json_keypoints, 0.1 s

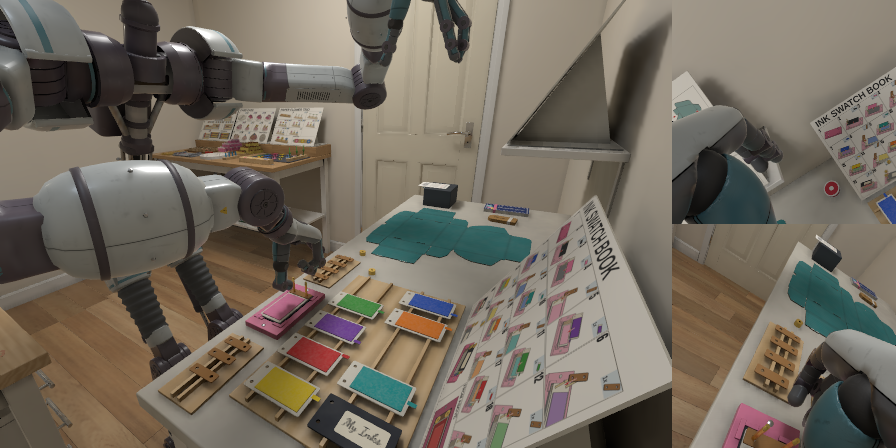R 509 11 52, 1 1 -100, 10 99 1, 33, tips 22 20 139, 24 95 140, 8 53 100. L 660 239 496, 0 0 -100, -100 0 0, 119, tips 22 14 152, 30 -130 154, 6 -130 154. Base. Camera 906 -454 412, -51 78 -36, 84 54 -2
{"right": {"points": [508.1, 10.0, 171.7, 506.2, -15.4, 51.4, 511.6, 37.6, 52.0], "thumb": [22.5, 20.5, 138.5], "index": [23.6, 95.5, 140.0], "middle": [8.2, 52.8, 99.6]}, "left": {"points": [659.8, 239.6, 615.9, 590.2, 239.4, 496.0, 729.2, 239.4, 495.8], "thumb": [21.5, 13.6, 151.9], "index": [29.9, -129.7, 153.6], "middle": [5.8, -130.2, 154.5]}, "base": [0.0, 0.0, 0.000]}

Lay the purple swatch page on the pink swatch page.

{"right": {"points": [523.3, 2.2, 190.7, 521.4, -22.3, 70.2, 525.8, 30.8, 71.2], "thumb": [23.1, 20.4, 139.0], "index": [23.4, 95.8, 139.7], "middle": [8.2, 53.8, 94.6]}, "left": {"points": [660.0, 239.8, 615.7, 590.3, 239.6, 495.8, 729.3, 239.6, 495.6]}, "base": [0.0, 0.2, 0.000]}
